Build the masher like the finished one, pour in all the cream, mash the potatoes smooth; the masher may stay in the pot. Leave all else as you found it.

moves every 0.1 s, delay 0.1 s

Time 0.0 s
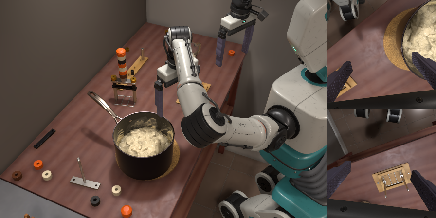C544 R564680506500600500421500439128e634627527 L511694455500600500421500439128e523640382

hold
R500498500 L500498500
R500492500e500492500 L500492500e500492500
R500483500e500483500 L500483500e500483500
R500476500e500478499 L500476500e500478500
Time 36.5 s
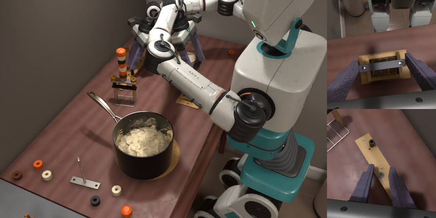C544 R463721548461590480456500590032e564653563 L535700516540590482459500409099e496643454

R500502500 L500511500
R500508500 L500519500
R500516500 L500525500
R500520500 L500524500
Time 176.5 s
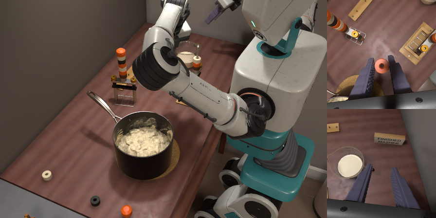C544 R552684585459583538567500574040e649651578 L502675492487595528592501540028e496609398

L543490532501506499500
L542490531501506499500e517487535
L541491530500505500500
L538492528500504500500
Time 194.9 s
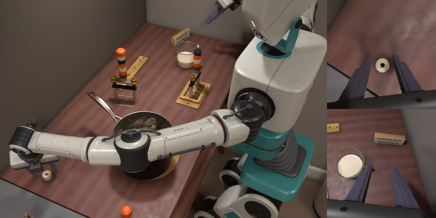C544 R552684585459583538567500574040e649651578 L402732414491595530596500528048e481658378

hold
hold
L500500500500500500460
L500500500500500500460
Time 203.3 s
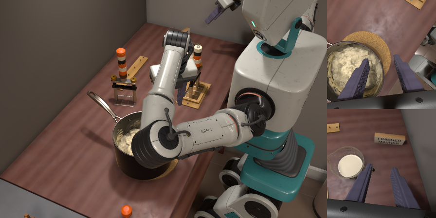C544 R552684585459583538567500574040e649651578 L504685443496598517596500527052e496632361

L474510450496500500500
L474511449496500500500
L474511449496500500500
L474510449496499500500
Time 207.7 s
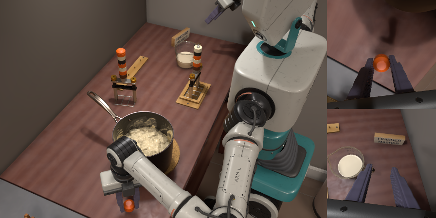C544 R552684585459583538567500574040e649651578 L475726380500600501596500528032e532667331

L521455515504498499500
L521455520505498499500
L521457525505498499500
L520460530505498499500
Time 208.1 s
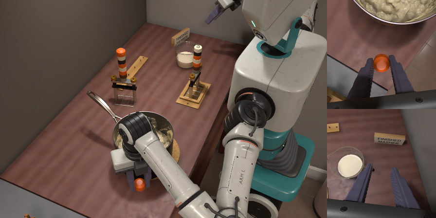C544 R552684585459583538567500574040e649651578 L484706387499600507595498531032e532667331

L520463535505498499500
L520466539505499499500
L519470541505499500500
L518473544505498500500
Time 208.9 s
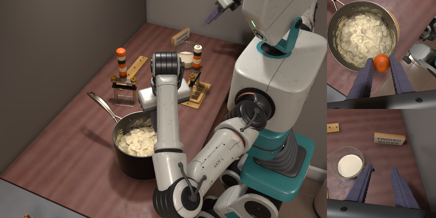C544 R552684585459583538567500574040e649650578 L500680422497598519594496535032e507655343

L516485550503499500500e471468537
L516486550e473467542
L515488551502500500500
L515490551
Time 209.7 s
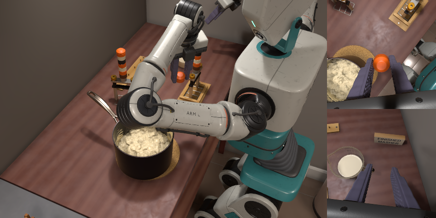C544 R552684585459583538567500574040e649650578 L514670466496598520594496535032e486629384

L515496551498501500500e504480556
L516497550497502500500
L516497549496502500500
L517498549495502499500
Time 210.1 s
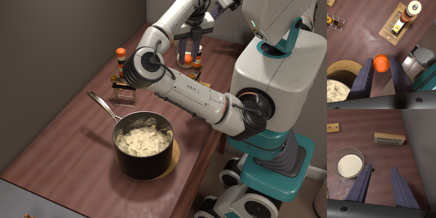C544 R552684585459583538567500574040e649650578 L521669487497599515594498533032e488620410

L518499548494503499500
L518501543493503499500
L517501537493503499500
L512502527495503499500
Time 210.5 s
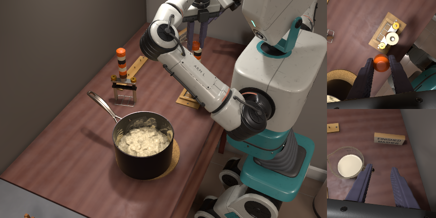C544 R552684585459583538567500574040e649650578 L530669507499600504596500530032e497617435

L507502517497502499500
L502501508
hold
hold
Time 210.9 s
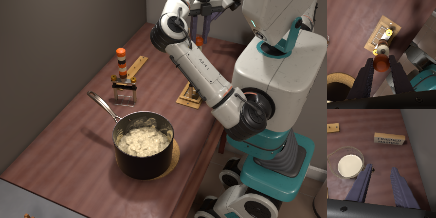C544 R552684585459583538567500574040e649650578 L532669513500600500596500527032e503618446

hold
L501503505
L502507510
L501508510
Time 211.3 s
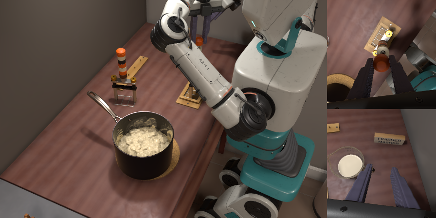C544 R552684585459583538567500574040e649650578 L533670515500600500596500527032e503618446

L501507506
L500506503
L500505501
L500505500
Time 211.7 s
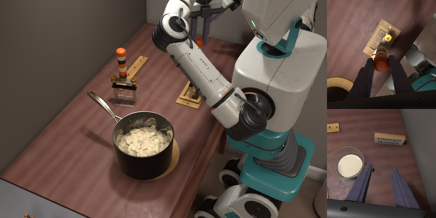C544 R552684585459583538567500574040e649650578 L533673517500600500596500527032e504619449

L500505500500499500500
L500503500500492500500
L500502500500486500500
L500502500500490500500
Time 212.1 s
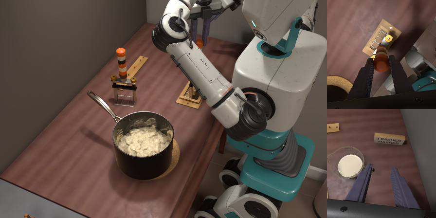C544 R552684585459583538567500574040e649650578 L533674517500600500594500535032e504620449

L500502500
L500502500500498500500
hold
L500502500500502500500
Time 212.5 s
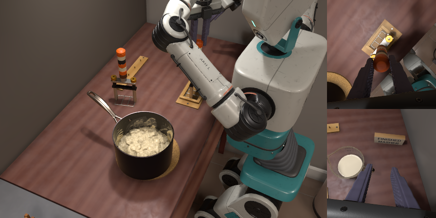C544 R552684585459583538567500574040e649650578 L533674517500600500592500539032e504619449

L500502500500520500500
L500502500500541500500
L500502500500551500500
L500502500500553500500
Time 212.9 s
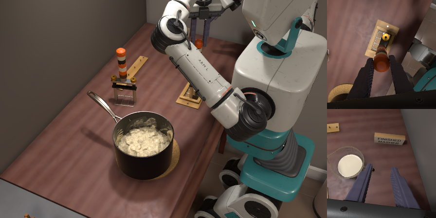C544 R552684585459583538567500574040e649650578 L533674517500600500600500501032e503621449

L500502500500554500500
L500502500500554500500e499503501
L500503500500553501500e501498499
L500503500500553501500e500500500
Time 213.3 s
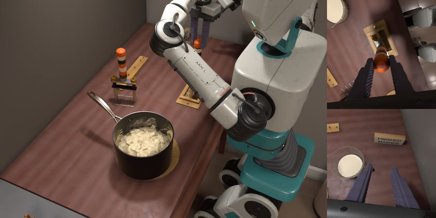C544 R552684585459583538567500574040e649651578 L533674517500600500571500429032e502625451

L500503500500554500500e500499499
L500503500500554500500
L500503500500553501500e499502500
L500503500500553501500e500499499
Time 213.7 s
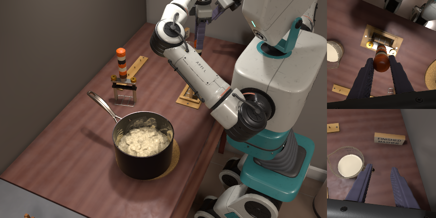C544 R552684585459583538567500574040e649651578 L533674517500600500500500400032e502625451

L500503500500554500500
L500503500500554500500e499501499
L500503500500554500500
L500503499500553500500e499500499
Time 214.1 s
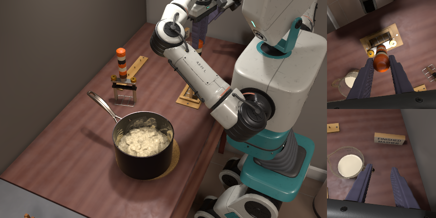C544 R552684585459583538567500574040e649651578 L533674517500600500429500430032e502625451

L500503500500553500500e500498499
L500503500500550500510
L500503500500532500506
L500503499500512500500
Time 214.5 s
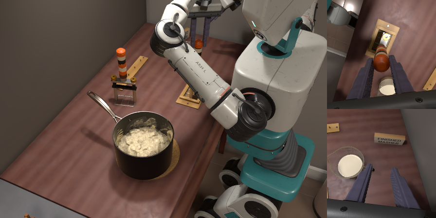C544 R552684585459583538567500574040e649651578 L533674517500600500400500495032e502625451

hold
hold
hold
hold
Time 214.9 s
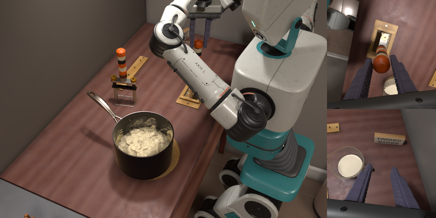C544 R552684585459583538567500574040e649651578 L533675517500600500400500500038e502626451

hold
L500500500500478500500
L500500500500455500500
L500500500500447500500e505487495
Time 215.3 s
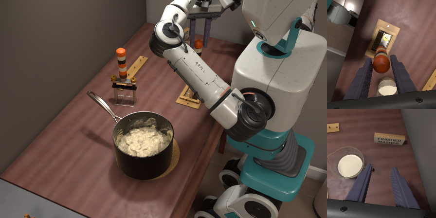C544 R552684585459583538567500574040e649651578 L533675517500600500403500478038e502625451

L500500501500447500500
L500499501500446500500
L500499500500446500500
L500500500500446500500e505487494
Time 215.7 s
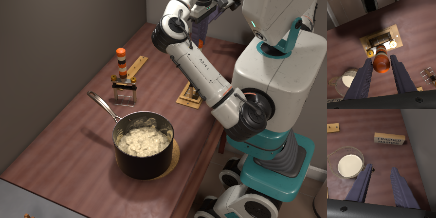C544 R552684585459583538567500574040e649651578 L533675517500600500449500414038e504620449

L500500500500446500500
L500500500501447500500
L500500500501447500500e508487494
L500500500500446499500
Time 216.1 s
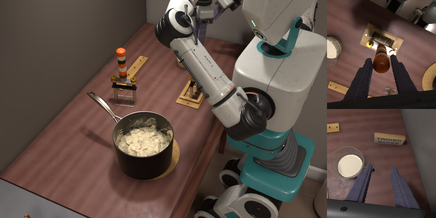C544 R552684585459583538567500574040e649650578 L533675517499600500526500404038e507615447

L500499500500446499500
L500500500500447500500e511486495
L500500500500447500500
L501500500500446500500
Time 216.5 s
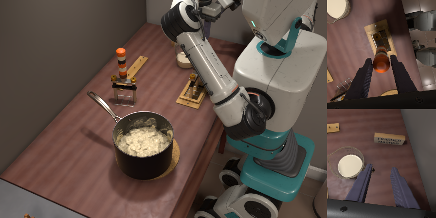C544 R552684585459583538567500574040e649650578 L533675517500600500588500452038e511609445

L500500500500446500500
L500500500500447500500e517486496
L500500500500447500500
L500499500500446500500
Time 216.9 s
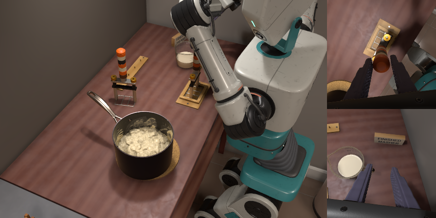C544 R552684585459583538567500574040e649651578 L533675517500600500598500521038e517604444

L500499500500446500500
L500500500500447500500
L500500500500447500500
L500500500500446500500e512494499
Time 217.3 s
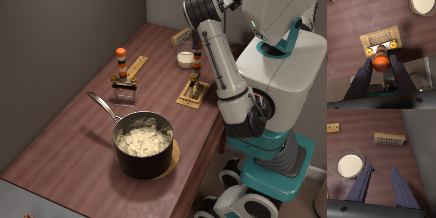C544 R552684585459583538567500574040e649651578 L533675517500600500543500590038e524599443

L500500500500446500500e505498500
L500500500500447500500e500500500
L500500500500447500500e500500500
L500500500500446500500e504498500
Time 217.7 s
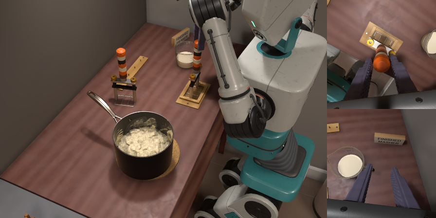C544 R552684585459583538567500574040e649651578 L533675517500600500465500594038e527597443

L500500500500450500500
L500500500500469500500
L500500500500489500500
hold
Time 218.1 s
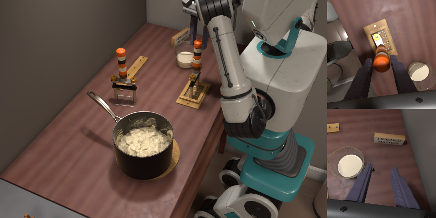C544 R552684585459583538567500574040e649650578 L533675517500600500419499559038e531596443

L500500500500500500462
hold
hold
hold
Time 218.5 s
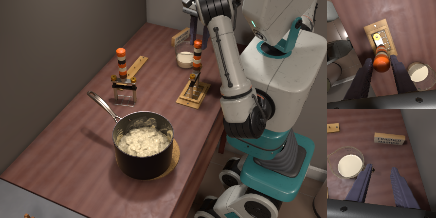C544 R552684585459583538567500574040e649651578 L533675517500600500419499559038e531596443

hold
hold
hold
hold
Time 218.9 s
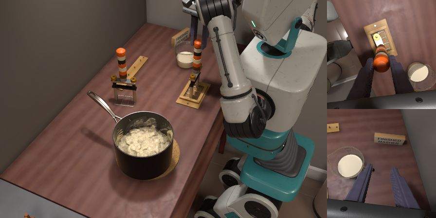C544 R552684585459583538567500574040e649651578 L533675517500600500419499559032e531596443

L500500500500523500500
L500500500500545500500
L500500500500553500500
L500500500500553500500
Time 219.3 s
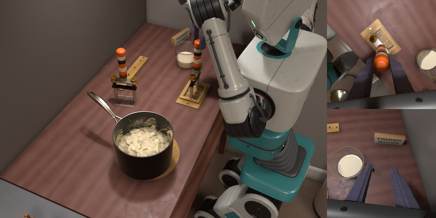C544 R552684585459583538567500574040e649651578 L533675517500600500451500587032e527598443

L500500500500554500500
L499500500500554500500
L499500500500553500500e486510502
L500500500500553501500
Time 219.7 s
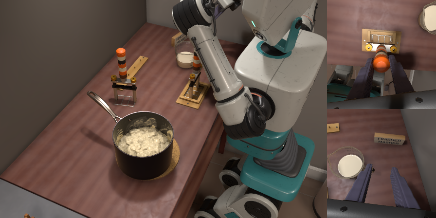C544 R552684585459583538567500574040e649651578 L533675517500600500529500596032e518603444

L500500500500554501500
L500500500500554500500
L500500500500553500500
L500500500500553500500
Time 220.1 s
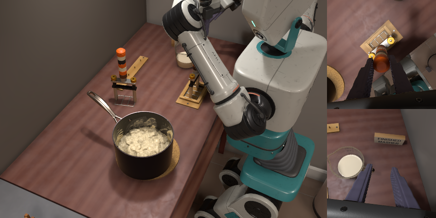C544 R552684585459583538567500574040e649651578 L533675517500600500589500545032e512608445

L500500500500554500500
L500500500500554500500e492511503
L500500500500554500500
L500500500501554500500
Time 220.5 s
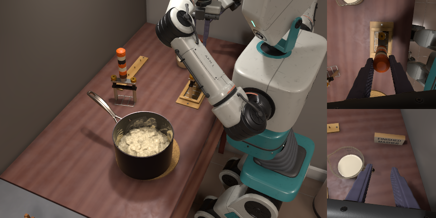C544 R552684585459583538567500574040e649651578 L533675517500600500594500467032e507614447

L500500500501553500500
L500500500500553500500
L500500500500554501500
L500500500500554500500e496509503
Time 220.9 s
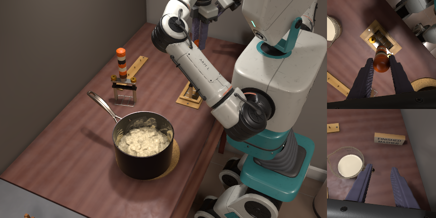C544 R552684585459583538567500574040e649651578 L533675517500600500542500409032e504620449

L500500500500554500500
L500500500501554500500
L500500500501554500500e497508503
L500500500500553500500e500500500
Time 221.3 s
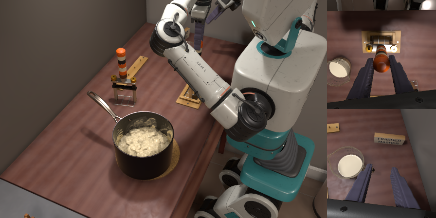C544 R552684585459583538567500574040e649651578 L533675517500600500463500407032e502624451

L501501501500553500500
L501501500500554500500e500500500
L500500500500554500500e500498498
L500500500501550500510
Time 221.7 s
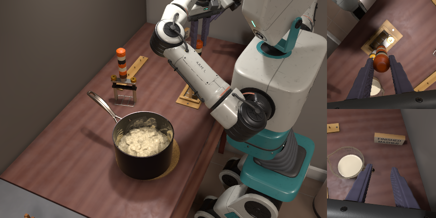C544 R552684585459583538567500574040e649651578 L533675517500600500407500463032e502625451

L500500500500532500506
hold
hold
hold
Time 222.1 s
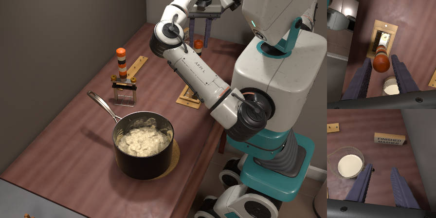C544 R552684585459583538567500574040e649650578 L533675517500600500400500500042e502626452

hold
hold
hold
L500500500500478500500
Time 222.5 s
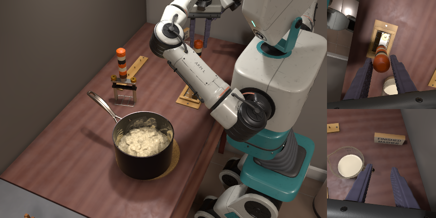C544 R552684585459583538567500574040e649650578 L533675517500600500400500500038e502626452

L500500500500456500500
L500500500500447500500e504488494
L500500500501446500500
L500500500501446500500
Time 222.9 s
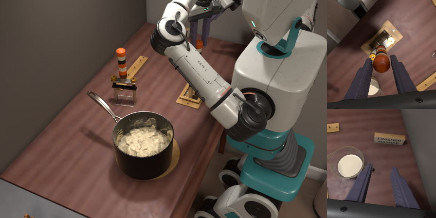C544 R552684585459583538567500574040e649651578 L533675517499600500419499441038e503623450

L500500500500446499500
L500500500500446499500e506487495
L500500500500447500500
L500499500500447500500
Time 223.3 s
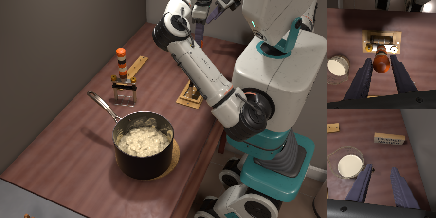C544 R552684585459583538567500574040e649651578 L533675517500600500487500401038e505618448

L500500500500446500500
L500500500500446500500e509486495
L501500500500447500500
L500499500501447500500
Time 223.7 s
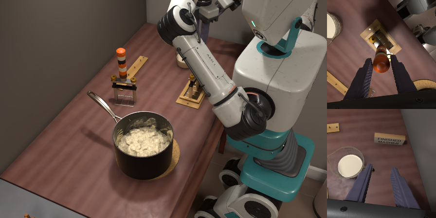C544 R552684585459583538567500574040e649650578 L533675517500600499562500422038e509612446

L500500500501446500500e512486494
L500500500500446499500
L500500500500447500500
L500500500500447500500
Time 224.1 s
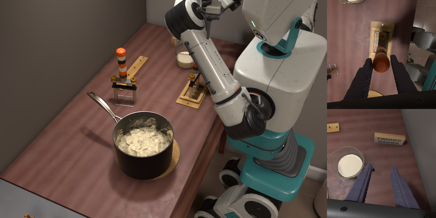C544 R552684585459583538567500574040e649651578 L533675517500600500600500491038e513607444

L501500500500446500500e517486497
L500499500500446500500
L500499500500447500500
L500500500500447500500e520489498
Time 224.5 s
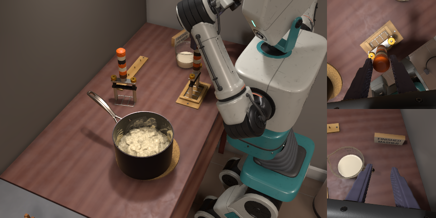C544 R552684585459583538567500574040e649650578 L533675517500600500575500566038e520601443

L500500500500447500500
L500500500500446500500e511495499
L500500500500446500500e502499500
L499500500500447500500e500500500
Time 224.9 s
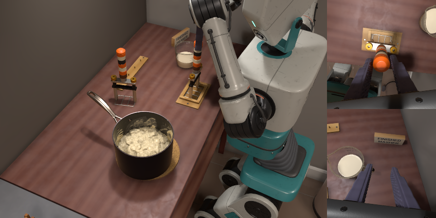C544 R552684585459583538567500574040e649651578 L533675517500600500504500600038e527597443

L500500500500447500500e498501500
L500500500500446500500e503499500
L500500500500450500500
L500500500500469500500
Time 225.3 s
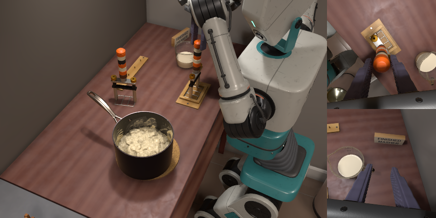C544 R552684585459583538567500574040e649651578 L533675517500600500431500573038e528597443

L501500500500489500500
hold
L500500500500500500461
hold
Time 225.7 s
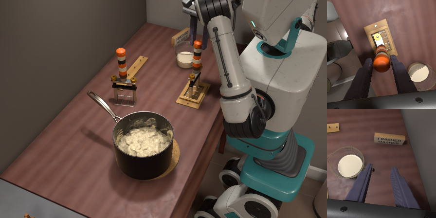C544 R552684585459583538567500574040e649651578 L533675517500600500419500559038e531596443

hold
hold
hold
hold
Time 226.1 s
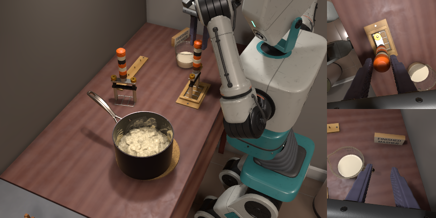C544 R552684585459583538567500574040e649651578 L533675517500600500419500559038e531596443

hold
hold
hold
hold
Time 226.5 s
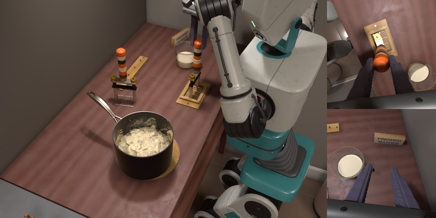C544 R552684585459583538567500574040e649651578 L533675517500600500419500559033e531596443

L500500500500523500500
L500501500500545500500
L500501500500553500500
L500501500500553500500
